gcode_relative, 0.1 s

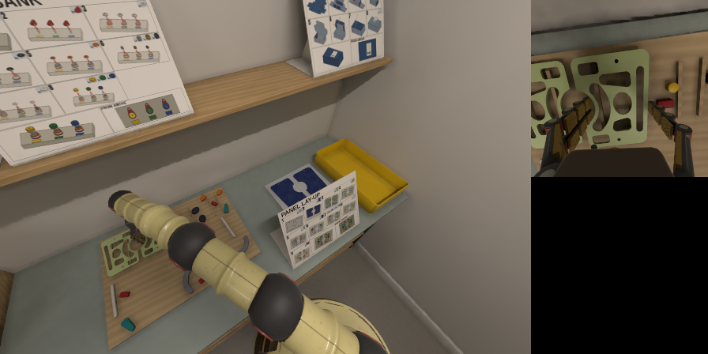R 315 791 37, 0 1 -100, 63 -78 -1, 107. Base. Camera 51 219 903, 63 12 -77, 19 -98 1

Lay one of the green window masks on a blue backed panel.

G91 G1 X6.6 Y-10.3 Z7.3 A0.0 B0.0 C0.0 S96.4
